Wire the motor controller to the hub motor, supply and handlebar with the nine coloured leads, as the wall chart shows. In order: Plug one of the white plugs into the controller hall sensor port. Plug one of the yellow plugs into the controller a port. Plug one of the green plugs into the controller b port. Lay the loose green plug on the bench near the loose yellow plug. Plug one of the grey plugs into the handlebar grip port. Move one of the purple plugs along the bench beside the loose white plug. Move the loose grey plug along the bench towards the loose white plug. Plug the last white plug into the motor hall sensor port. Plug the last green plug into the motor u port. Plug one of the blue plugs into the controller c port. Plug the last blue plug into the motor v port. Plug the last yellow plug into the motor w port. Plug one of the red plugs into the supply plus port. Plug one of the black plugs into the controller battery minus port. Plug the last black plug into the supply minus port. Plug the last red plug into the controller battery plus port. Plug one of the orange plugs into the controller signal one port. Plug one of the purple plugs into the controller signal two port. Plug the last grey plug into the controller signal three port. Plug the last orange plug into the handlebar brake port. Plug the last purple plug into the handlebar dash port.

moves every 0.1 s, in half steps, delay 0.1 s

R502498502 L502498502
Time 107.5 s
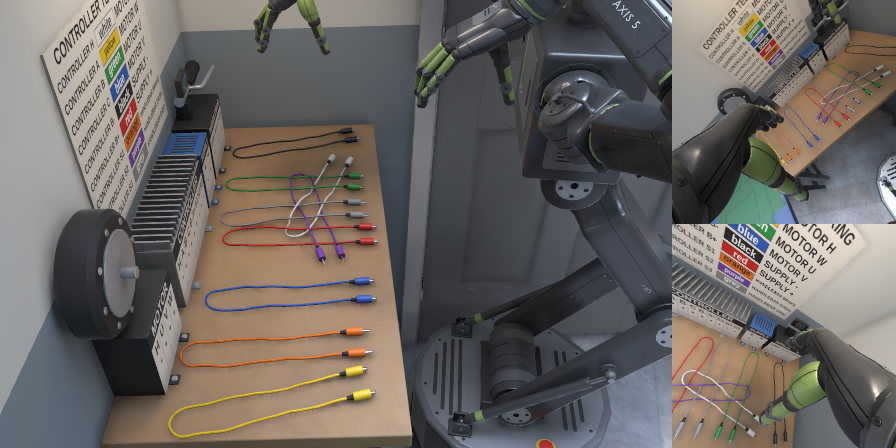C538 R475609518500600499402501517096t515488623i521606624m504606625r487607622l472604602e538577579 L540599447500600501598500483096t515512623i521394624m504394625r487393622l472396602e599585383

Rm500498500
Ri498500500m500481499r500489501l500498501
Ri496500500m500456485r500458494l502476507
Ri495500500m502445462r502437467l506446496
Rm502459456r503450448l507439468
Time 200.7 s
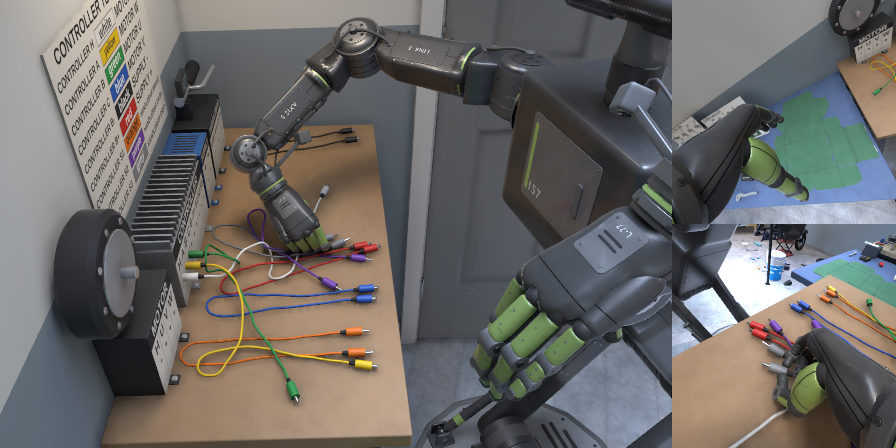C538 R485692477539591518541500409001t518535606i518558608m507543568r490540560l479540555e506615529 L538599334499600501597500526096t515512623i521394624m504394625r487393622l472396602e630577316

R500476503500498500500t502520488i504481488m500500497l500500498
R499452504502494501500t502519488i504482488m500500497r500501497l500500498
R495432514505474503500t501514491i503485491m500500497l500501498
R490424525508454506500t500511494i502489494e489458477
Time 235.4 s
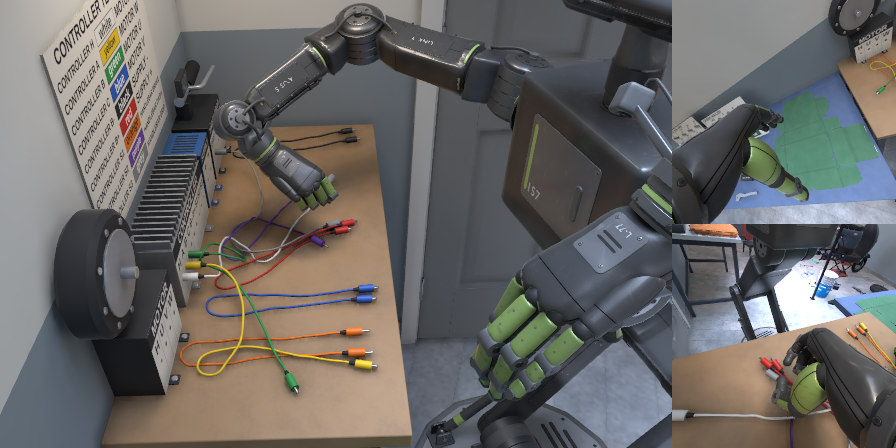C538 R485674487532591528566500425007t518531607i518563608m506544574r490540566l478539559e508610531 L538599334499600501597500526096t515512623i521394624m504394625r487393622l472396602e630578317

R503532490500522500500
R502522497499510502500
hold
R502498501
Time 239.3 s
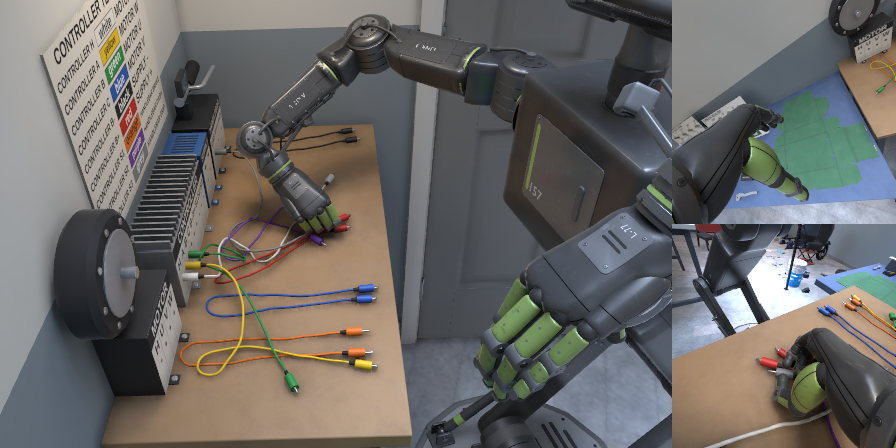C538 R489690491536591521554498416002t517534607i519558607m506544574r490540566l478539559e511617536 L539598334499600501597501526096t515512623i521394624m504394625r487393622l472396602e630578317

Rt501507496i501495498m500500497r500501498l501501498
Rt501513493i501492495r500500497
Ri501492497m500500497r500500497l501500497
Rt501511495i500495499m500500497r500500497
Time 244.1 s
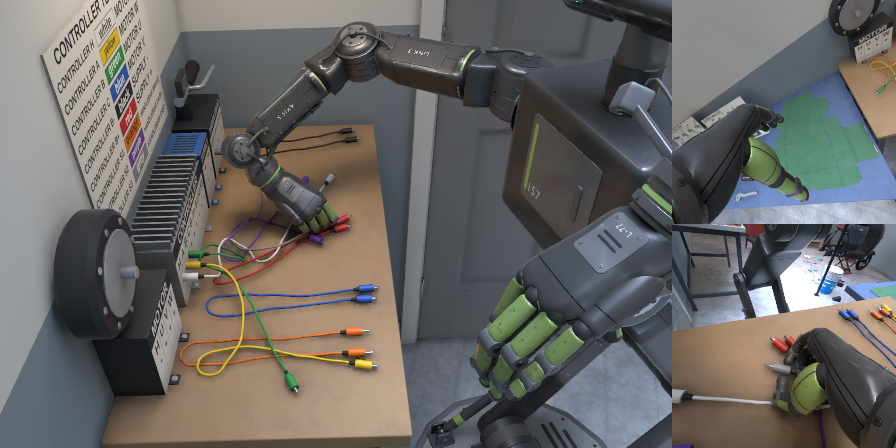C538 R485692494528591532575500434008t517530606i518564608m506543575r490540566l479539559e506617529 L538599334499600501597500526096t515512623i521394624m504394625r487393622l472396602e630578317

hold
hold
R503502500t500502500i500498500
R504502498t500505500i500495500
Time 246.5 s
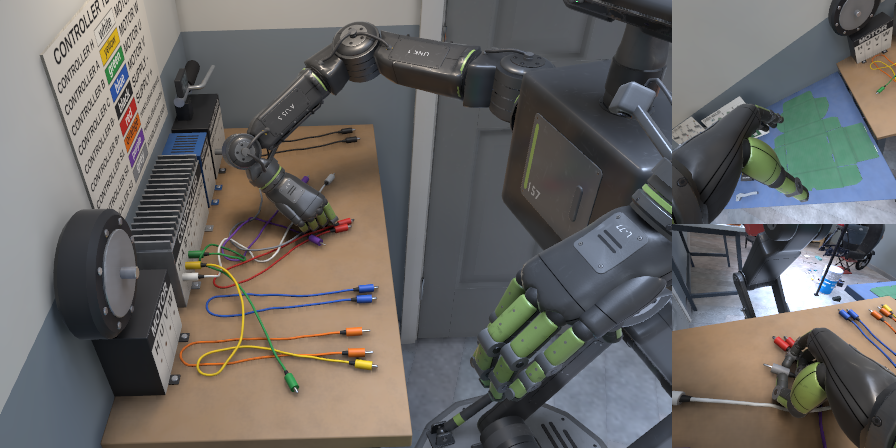C538 R485690494528591532575500434001t519535606i519558608m507545563r490542556l479541551e506617530 L538599334499600501597500526096t515512623i521394624m504394625r487393622l472396602e630578317

R482448532500474500500t501517490i503483489m500501499
R470456552500456500500t500512493i502487492m500501498r500501499l500501499
R466492562500448500500t500511494i502488493m500501499
R468528558500450500500t501513492i500486491
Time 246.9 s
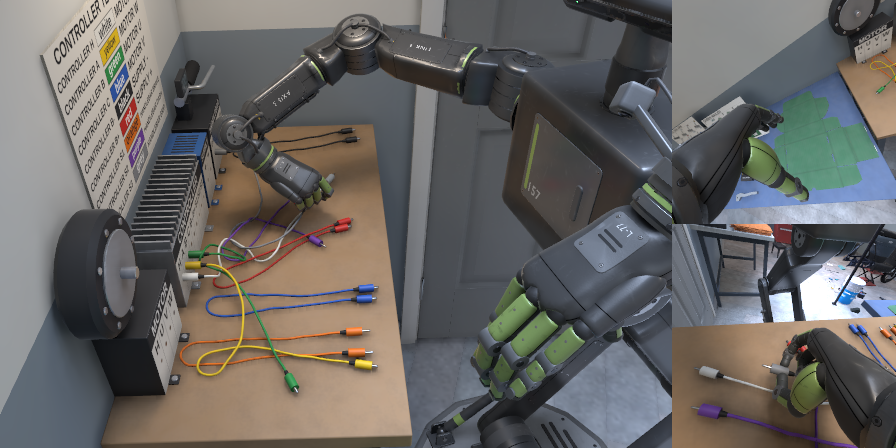C538 R479683504518591537590500456002t517534607i523557609m507546562r490543555l478542550e505614528 L538599334499600501597500526096t515512623i521394624m504394625r487393622l472396602e630578317

R479546539501464498500t503516491i499485490m500500501e484514474
R490544517502480501500t503518489i504483489l500499501
R498526506t503520488i504481487
R502508501t502515491i503485490
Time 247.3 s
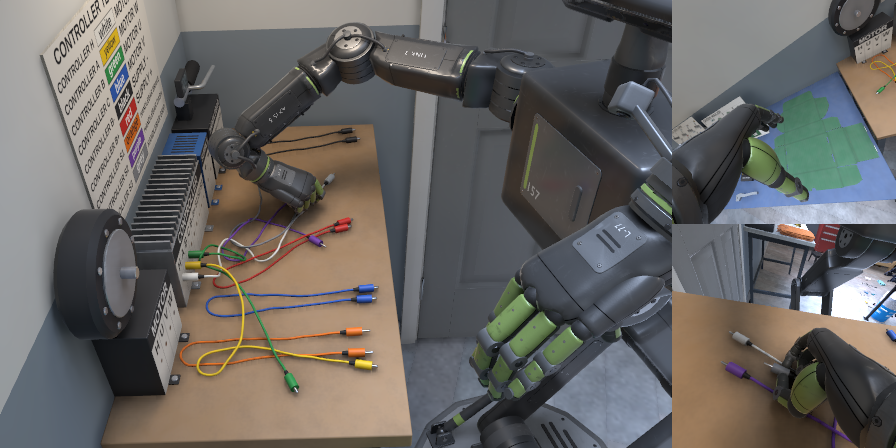C538 R476692510511591541596500473002t518535606i518557609m506546563r490543555l478542551e503616524 L538599334499600501597500526096t515512623i521394624m504394625r487393622l472396602e630578317

R502500501500500500500t501511494i502489493m500500499l500501499
Ri502490494l500501500
hold
hold
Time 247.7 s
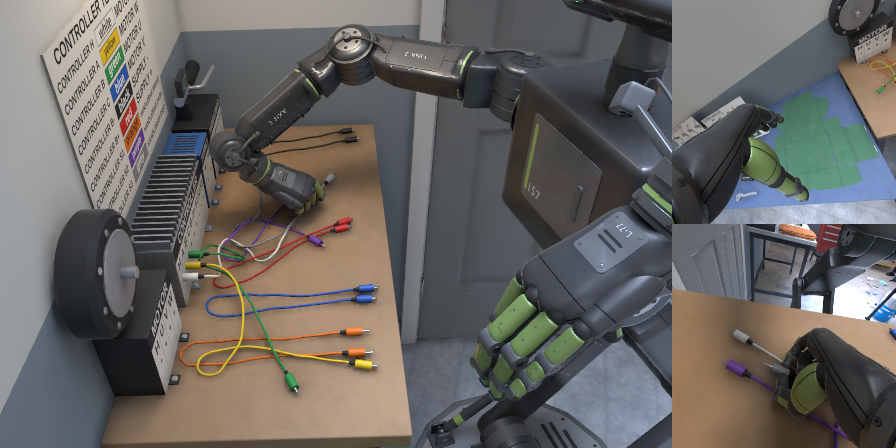C538 R476692510511591541596500473002t518535606i519557609m507546562r490543555l477543550e503617524 L538599334499600501597500526096t515512623i521394624m504394625r487393622l472396602e630578317

Rt501507496i501493496m500500501
R502498501t500502499i499498499m500500501
Rt500499500i499501500m500500499
R502494501t500496501i499504500m500500499
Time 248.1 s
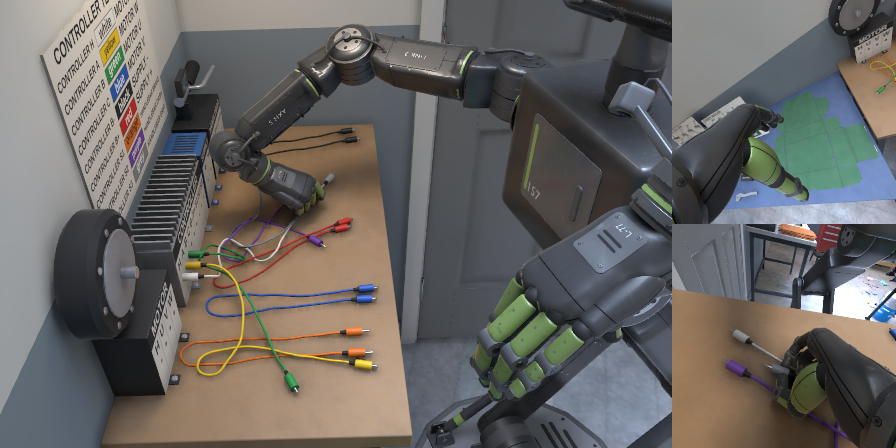C538 R476692510511591541596500473003t518534607i519558609m506546562r490543555l477543551e503617524 L538599334499600501597500526096t515512623i521394624m504394625r487393622l472396602e630578317

R502482501t500494501i499507499m500499500
R503468500t499490500i498511499m500499505r500499502l501498503
R503454500t499494499i499508499m500499506r500498506l501497505
R502450501i499504500m500500506r500496506l501498506
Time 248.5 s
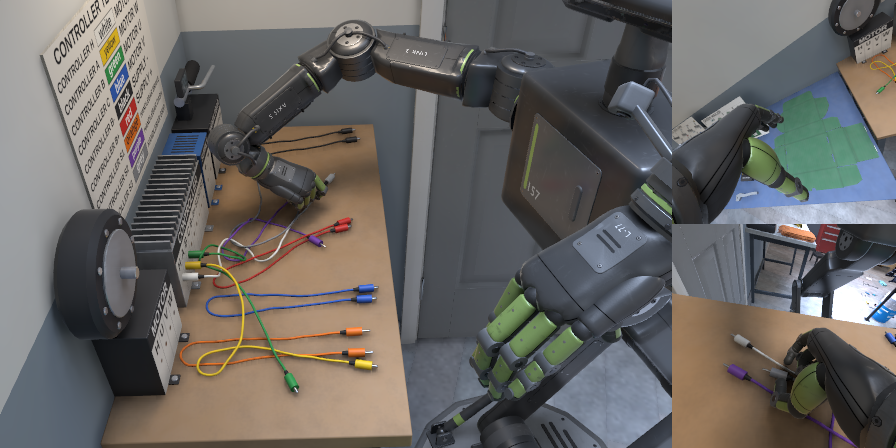C538 R476686510511591541596500473016t517525607i517568608m507544566r490542558l478541553e504614526 L538599334499600501597500526096t515512623i521394624m504394625r487393622l472396602e630578317

R502468501m500500506r500498506
R502488501t500501500m500500506r500500504l500500503
Rm500499505r500501503
Rr500500502
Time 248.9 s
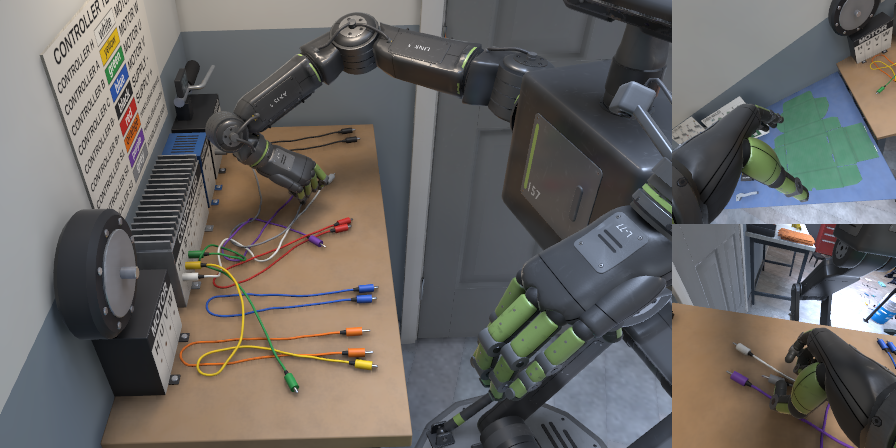C538 R476682510511591540596500473016t517525606i517569608m507544573r490540564l478540558e504612527 L538599334499600501597500526096t515512623i521394624m504394625r487393622l472396602e630578317

R503496500r500500502l501500501
R502484494
R500470490
R498456489l500499501
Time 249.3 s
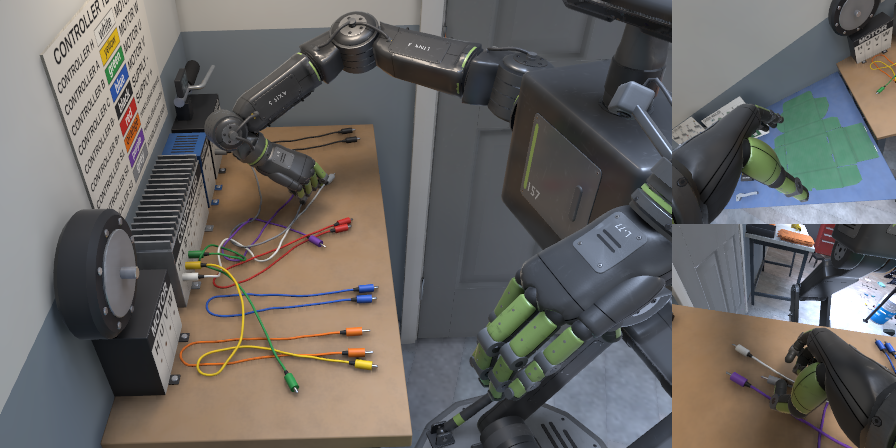C538 R475679509512591540596500473015t517526606i517569608m507543574r490540566l479540559e504611526 L538599334499600501597500526096t515512623i521394624m504394625r487393622l472396602e630578317

R499448492
R502456504
R507472517
R507488515
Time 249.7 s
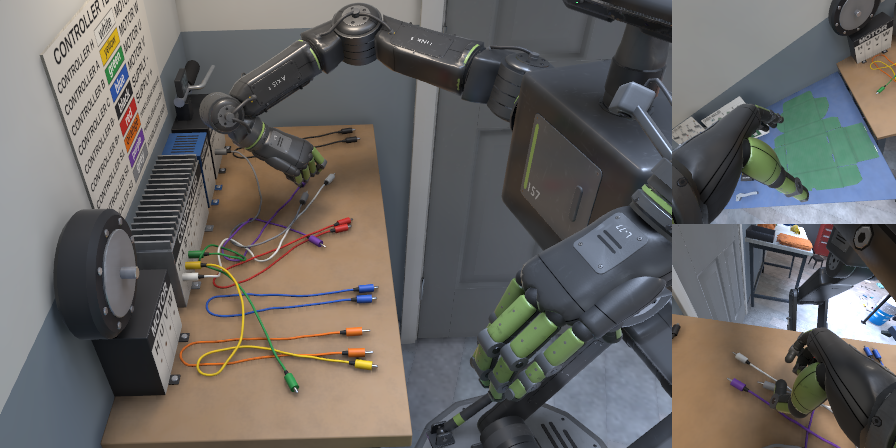C538 R476670509511591540596500473015t517526606i517569608m507543574r490540566l479539560e506608528 L538599334499600501597500526096t515512623i521394624m504394625r487393622l472396602e630578317

hold
R502498501
hold
B501500500
R502498501 B508498500
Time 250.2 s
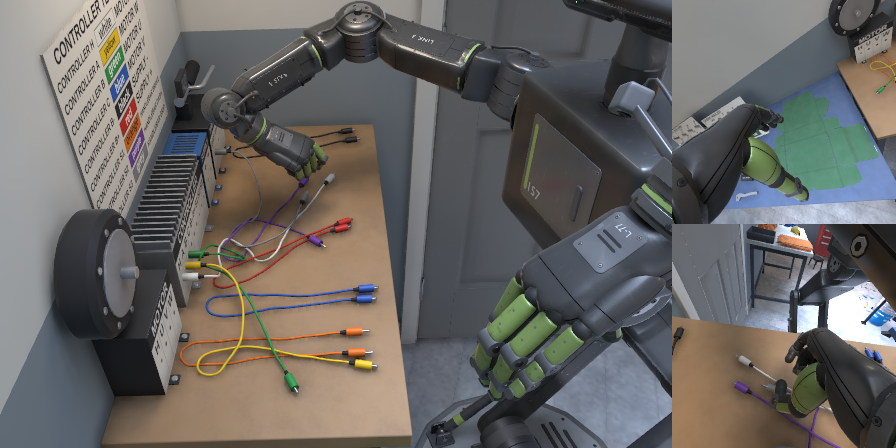C538 R476670510511591540596500473015t517526606i517569608m507543574r490540566l479539560e506607529 L538599334499600501597500526096t515512623i521394624m504394625r487393622l472396602e630578317

B519496500
B526495500
B523496500
B512498500
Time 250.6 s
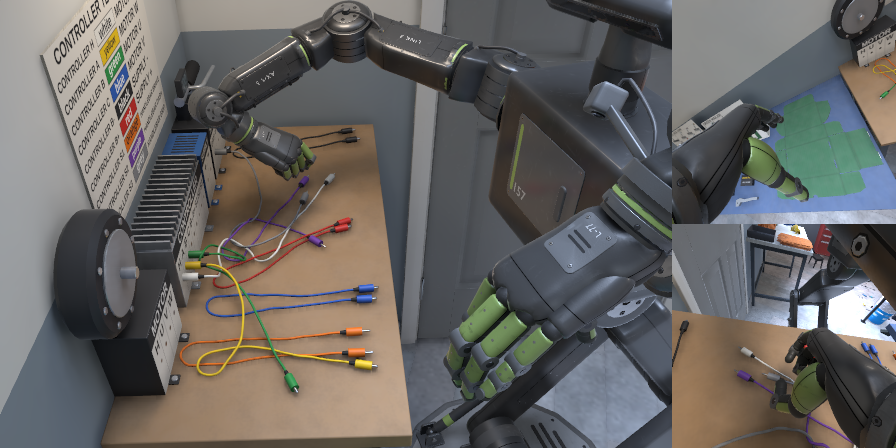C538 R466670509512591540596500473015t517526606i517569608m507543574r490540566l479539560e497607528 L528599333500600501597500526096t515512623i521394624m504394625r487393622l472396602e621577316

hold
hold
hold
hold
